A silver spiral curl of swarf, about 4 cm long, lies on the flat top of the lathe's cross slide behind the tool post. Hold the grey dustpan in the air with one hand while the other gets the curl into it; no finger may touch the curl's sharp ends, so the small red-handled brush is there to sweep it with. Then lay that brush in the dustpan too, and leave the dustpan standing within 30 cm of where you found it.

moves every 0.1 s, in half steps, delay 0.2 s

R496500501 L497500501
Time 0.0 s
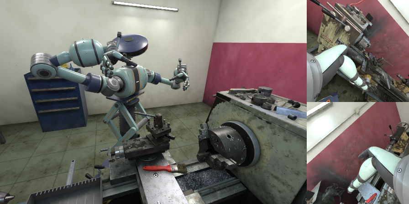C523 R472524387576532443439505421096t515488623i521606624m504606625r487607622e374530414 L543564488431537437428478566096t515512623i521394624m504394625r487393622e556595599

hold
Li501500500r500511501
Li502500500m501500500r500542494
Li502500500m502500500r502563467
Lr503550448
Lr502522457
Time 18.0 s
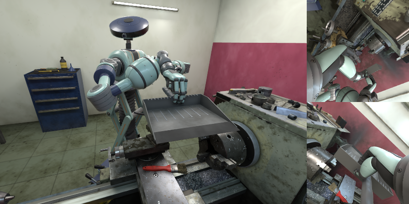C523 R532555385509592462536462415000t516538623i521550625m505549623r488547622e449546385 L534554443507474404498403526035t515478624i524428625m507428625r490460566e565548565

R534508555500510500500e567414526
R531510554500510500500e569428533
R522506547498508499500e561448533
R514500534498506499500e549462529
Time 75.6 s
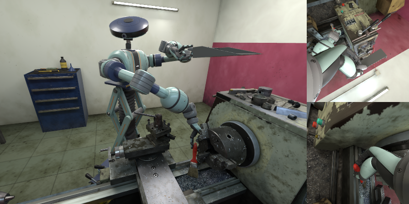C523 R562632407472589465592516465013t514531624i523554624m506563624r490543556e485539404 L555509466558457431473410534019t516470624i524436625m507435625r490457555e564524566

R484458530
R486456531
R486454529
R484454529
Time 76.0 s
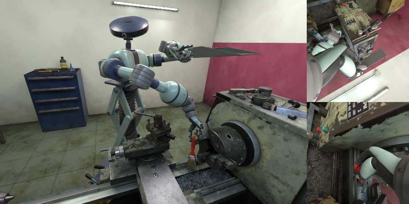C523 R560624413472589465592516465013t514531624i523554624m506563624r490543556e484533403 L555509466558457431473410534019t516470624i524436625m507435625r490457555e564524566

R481452525500498500500
R480444523500496500500e499472504
R476434522500494500500
R470426520500492500500i499495499
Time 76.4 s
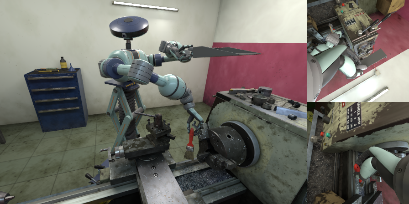C523 R557614418472589465593516466013t514531624i523554624m506563624r490543556e482526402 L555509466558457431473410534019t516470624i524436625m507435625r490457555e564524566

R468420519502490501500
R467418517501490503500e478462495
R467418517499490502500e481460500
R469418517500490500500e479464499 Lt503466484i498513496m498517493
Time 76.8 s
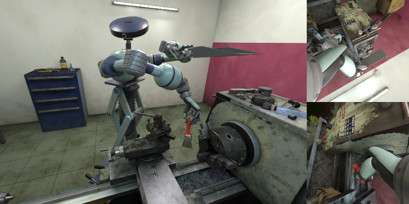C523 R551597422475590463595516473013t514531624i523555625m506563624r490543556e474516400 L555508466558457431473410534019t516470624i524436625m507435625r490457555e564524566

R467418517500490500500
R466416514500492500500
R464420507
R463420498
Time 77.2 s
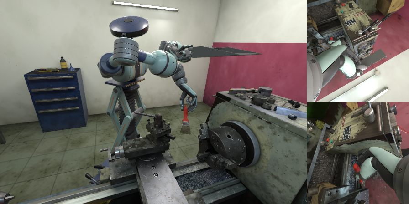C523 R545580425478589461597515480013t514531624i523555625m506563624r490543556e466507398 L555508466558457431473410534019t515470624i524436625m506435625r490457555e564524566

R458420486499508502500e470472501 Lt504465483i498514495
R455418477499514502500e468474500
R452422465500522500500t502518494i499493497e467482498
R449426456500526500500e468486496 Lt504463482i498515495m500518492
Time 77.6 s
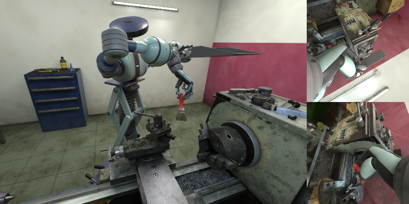C523 R537562423476589462596516477013t514531624i523555625m506563624r490543556e455500397 L555509466558457431473410534019t515470624i523436625m505435625r490457555e564524566

R448430452500528500500e470488496
R449430450500530500500e475488500 L494498498t505462481i498516495m500519492
R447430449499530502500 L490510492497504497500
R447430449499530502500 L483522482497510497500
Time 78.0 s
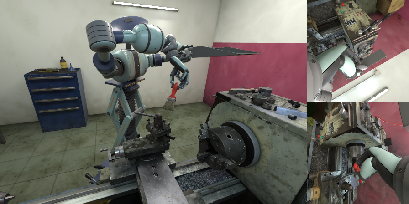C523 R526546413470590467590515459012t515531624i523554625m506563624r490543556e443496395 L555508466558457431473410534019t515470624i523436625m506435625r490457555e564524565

R448430452499530502500 L476540465497518497500t505463481i498515495m498520491
R449430450500530500500 L467556451497522497500
R449432450500530500500e491486508 L462566443497526497500t505464482m498519491
R450432448499530502500e496482511 L461570439497528497500
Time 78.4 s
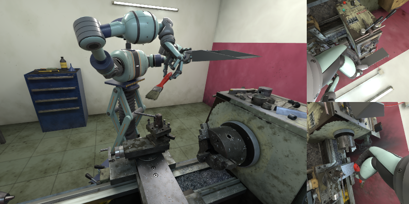C523 R515531402463589475578516439012t516531624i523554625m506563624r490543556e435495395 L551516459551456426476410537019t514469624i523436625m507435625r490457555e564531562

R457432446499530502500e505474516 L463572439497528497500
R471438446499532502500e518466523 L462572441496530499500t505462481
R502456448497532501500e549468524 L460570443496528499500
R535476450498532499500e580478524 L458572448499526497500
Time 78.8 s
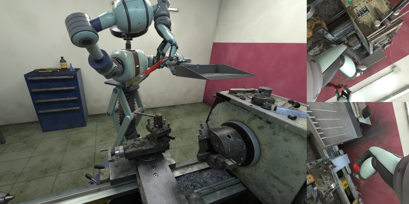C523 R506516390458590486561516423012t516531624i523554625m506563624r490543556e430490398 L543532445534457417484410540019t515470624i523436625m505435625r490457555e564543557

R561502463500524500500e601488525 L445568474503516499500
R571520477499516502500 L435560498504506501500
R565524488497510501500t500518494i499494498 L444542490508504502500
R554522497498506499500 L464522469508504501500
